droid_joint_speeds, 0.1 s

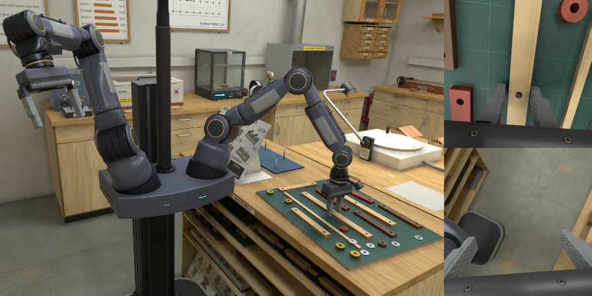R joints 25 -25 -7 95 2 89 -66, 256 -389 440, 35 20 -91, 50 -86 0, 110. L joints 32 40 -14 91 -10 37 -40, 399 505 24, 0 0 -100, -9 -100 0, 32. Torso joints 590. Base. Camera 1176 -497 675, -80 50 -33, 52 85 4

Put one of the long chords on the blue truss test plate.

[0.00, 0.00, 0.00, 0.00, 0.00, 0.00, 0.00, 0.00, 0.00, 0.00, 0.00, 0.00, 0.00, 0.00, 0.00, 0.88, 0.000, 0.000, 0.000, 0.00]
